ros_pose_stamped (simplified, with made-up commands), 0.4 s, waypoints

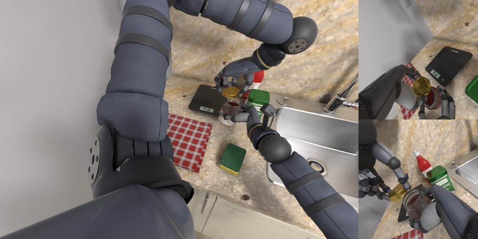R 430 408 100, -35 88 -33, 93 37 0, 55, tips 15 13 124, 21 82 125, 4 84 125, -13 86 121, -27 83 109. L 429 412 181, 0 0 -100, 49 -87 0, 49, tips 18 -21 124, 23 -87 126, 5 -84 125, -10 -43 56, -22 -42 51. Camera 85 75 491, 29 65 -70, 91 -41 0
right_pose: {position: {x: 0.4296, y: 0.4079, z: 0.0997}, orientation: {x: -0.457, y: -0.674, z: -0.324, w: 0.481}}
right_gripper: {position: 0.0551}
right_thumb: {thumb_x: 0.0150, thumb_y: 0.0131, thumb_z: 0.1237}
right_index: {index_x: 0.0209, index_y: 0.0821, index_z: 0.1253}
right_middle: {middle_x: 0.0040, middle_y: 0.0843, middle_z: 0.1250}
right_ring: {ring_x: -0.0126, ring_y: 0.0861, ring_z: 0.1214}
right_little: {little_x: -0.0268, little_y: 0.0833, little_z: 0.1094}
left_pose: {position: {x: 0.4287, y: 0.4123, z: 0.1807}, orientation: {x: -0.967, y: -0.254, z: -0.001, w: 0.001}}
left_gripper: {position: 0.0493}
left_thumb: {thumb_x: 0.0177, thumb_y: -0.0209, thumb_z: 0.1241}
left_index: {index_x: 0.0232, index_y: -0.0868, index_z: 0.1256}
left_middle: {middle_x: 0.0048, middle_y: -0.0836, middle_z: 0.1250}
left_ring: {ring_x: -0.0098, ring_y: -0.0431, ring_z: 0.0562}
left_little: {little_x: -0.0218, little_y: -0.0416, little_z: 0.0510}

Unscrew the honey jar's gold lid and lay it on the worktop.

right_pose: {position: {x: 0.4287, y: 0.4079, z: 0.1010}, orientation: {x: -0.458, y: -0.675, z: -0.324, w: 0.480}}
right_gripper: {position: 0.0400}
right_thumb: {thumb_x: 0.0170, thumb_y: 0.0642, thumb_z: 0.1048}
right_index: {index_x: 0.0202, index_y: 0.0509, index_z: 0.1182}
right_middle: {middle_x: 0.0049, middle_y: 0.0661, middle_z: 0.1209}
right_ring: {ring_x: -0.0121, ring_y: 0.0776, ring_z: 0.1214}
right_little: {little_x: -0.0255, little_y: 0.0781, little_z: 0.1100}
left_pose: {position: {x: 0.4000, y: 0.4875, z: 0.1717}, orientation: {x: -0.971, y: -0.239, z: 0.000, w: -0.001}}
left_gripper: {position: 0.0342}
left_thumb: {thumb_x: 0.0214, thumb_y: -0.0710, thumb_z: 0.1001}
left_index: {index_x: 0.0216, index_y: -0.0617, index_z: 0.1220}
left_middle: {middle_x: 0.0052, middle_y: -0.0575, middle_z: 0.1179}
left_ring: {ring_x: -0.0099, ring_y: -0.0434, ring_z: 0.0561}
left_little: {little_x: -0.0211, little_y: -0.0408, little_z: 0.0517}
